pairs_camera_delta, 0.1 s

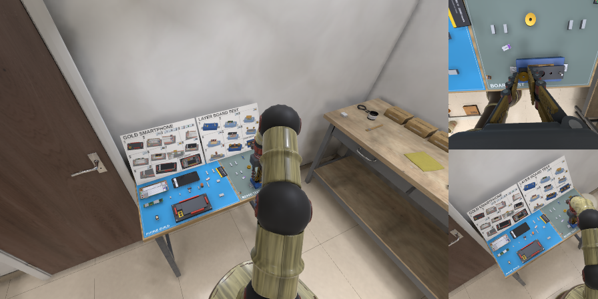R 183 155 1165, 0 71 70, 92 -27 27, 22. Camera 992, 0 -72 -70

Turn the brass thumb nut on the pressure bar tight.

position x=+1 y=-1 z=+0 rotation rx=+0.1 ry=+11.4 rz=+11.2 grip=+15
